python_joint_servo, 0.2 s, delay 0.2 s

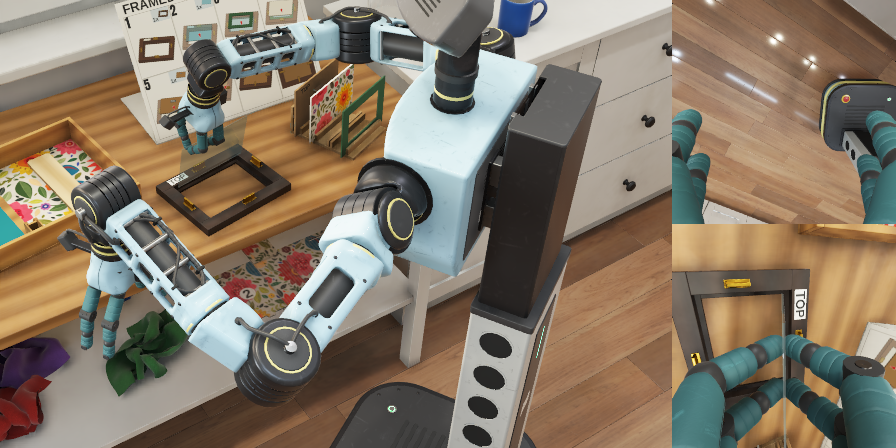R joints 78 14 -78 77 60 -95 80, 566 -53 139, 24 -13 -96, 90 -34 27, 0, tips 19 -6 130, 19 6 130, -19 6 130, -19 -6 130. L joints -33 82 58 110 92 -115 105, 351 470 269, 0 0 -100, 0 -100 0, 112, tips 19 66 131, 19 -66 131, -19 -66 131, -19 66 131. Torso joints 651. Base. Camera -332 1241 1371, 31 -67 -68, -89 -45 3
right.servo_j([1.358, 0.245, -1.358, 1.336, 1.054, -1.666, 1.392])
right.gripper.move(0.000)
right.move_thumb(0.019, -0.006, 0.130)
right.move_index(0.019, 0.006, 0.130)
right.move_middle(-0.019, 0.006, 0.130)
right.move_ring(-0.019, -0.006, 0.130)
left.servo_j([-0.582, 1.436, 1.016, 1.918, 1.610, -2.012, 1.828])
left.gripper.move(0.112)
left.move_thumb(0.019, 0.066, 0.131)
left.move_index(0.019, -0.066, 0.131)
left.move_middle(-0.019, -0.066, 0.131)
left.move_ring(-0.019, 0.066, 0.131)
torso.move(0.651)
base.move(0.000, 0.000, 0.000)

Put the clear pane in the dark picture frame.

right.servo_j([1.353, 0.215, -1.374, 1.269, 1.032, -1.638, 1.364])
right.move_thumb(0.019, 0.008, 0.122)
right.move_index(0.019, -0.016, 0.117)
right.move_middle(-0.019, -0.016, 0.116)
right.move_ring(-0.019, 0.017, 0.116)
base.move(0.000, 0.000, 0.001)
